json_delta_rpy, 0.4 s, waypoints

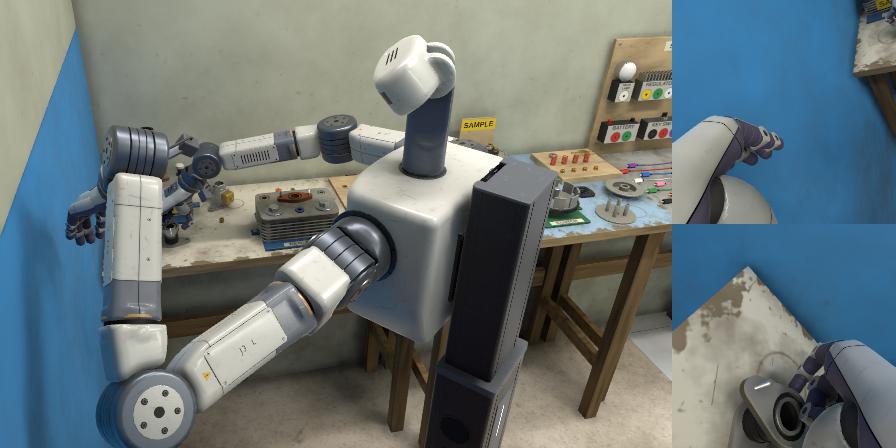R 732 -4 36, 14 -10 -99, 61 79 0, 34, tips 15 13 111, 15 80 112, 7 44 74, -10 41 66, -21 39 60. L 366 389 339, 0 0 -100, -100 4 0, 96, tips 15 12 123, 21 -106 124, 4 -106 125, -13 -107 122, -28 -104 102. Base. Camera -361 863 879, 48 -71 -52, -82 -58 3

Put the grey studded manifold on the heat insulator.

{"right": {"position": {"x": 0.0, "y": 0.0, "z": 0.2}, "grip": 0.24, "thumb": {"thumb_x": 1.6, "thumb_y": 8.7, "thumb_z": -4.7}, "index": {"index_x": 1.1, "index_y": -5.8, "index_z": -4.3}, "middle": {"middle_x": 0.0, "middle_y": -0.2, "middle_z": -0.3}, "ring": {"ring_x": 0.0, "ring_y": 0.0, "ring_z": -0.5}, "little": {"little_x": 0.2, "little_y": -0.1, "little_z": 0.0}}}
